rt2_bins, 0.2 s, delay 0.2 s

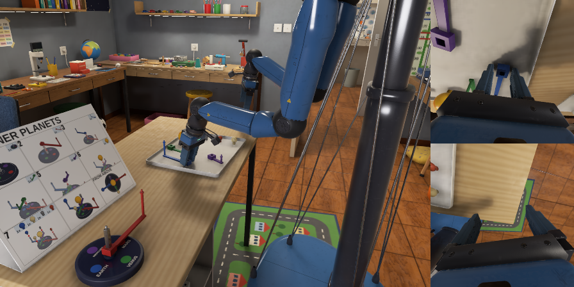R 476 -298 139, 16 -3 -99, 56 -82 12, 94. L 500 170 24, 29 -4 -96, 12 99 0, 36. Base. Camera -106 1075 535, 44 -81 -38, -88 -48 2

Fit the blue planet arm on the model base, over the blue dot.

0 128 128 128 128 128 128 0 128 128 128 128 128 128 216 128 128 128
